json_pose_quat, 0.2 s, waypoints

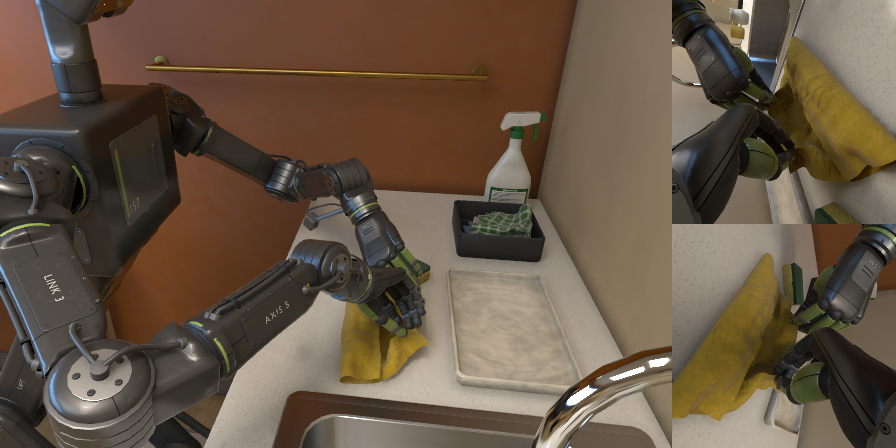R 546 -107 967, 59 -8 -80, 13 99 0, 0, tips 15 43 123, 21 55 125, 4 54 125, -13 51 122, -28 53 109. L 547 11 968, 60 4 -80, -6 100 0, 0, tips 17 -42 123, 22 -56 125, 3 -54 124, -12 -50 122, -27 -52 109. Base. Camera 507 -751 1483, -9 88 -46, 99 11 0
{"right": {"position": [0.546, -0.107, 0.967], "rotation": [0.313, 0.060, 0.948, -0.022], "gripper": 0.000, "thumb": [0.015, 0.043, 0.123], "index": [0.021, 0.055, 0.125], "middle": [0.004, 0.054, 0.125], "ring": [-0.013, 0.051, 0.122], "little": [-0.028, 0.053, 0.109]}, "left": {"position": [0.547, 0.011, 0.968], "rotation": [0.319, -0.026, 0.947, 0.011], "gripper": 0.000, "thumb": [0.017, -0.042, 0.123], "index": [0.022, -0.056, 0.125], "middle": [0.003, -0.054, 0.124], "ring": [-0.012, -0.050, 0.122], "little": [-0.027, -0.052, 0.109]}, "base": [0.000, 0.000, 0.000]}

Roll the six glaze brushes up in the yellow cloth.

{"right": {"position": [0.536, -0.108, 0.971], "rotation": [0.353, 0.058, 0.934, -0.026], "thumb": [0.016, 0.047, 0.121], "index": [0.021, 0.051, 0.124], "middle": [0.004, 0.053, 0.125], "ring": [-0.013, 0.050, 0.122]}, "left": {"position": [0.537, 0.010, 0.970], "rotation": [0.358, -0.026, 0.933, 0.011], "thumb": [0.017, -0.060, 0.115], "index": [0.020, -0.043, 0.120], "middle": [0.004, -0.051, 0.122], "ring": [-0.012, -0.049, 0.122]}}
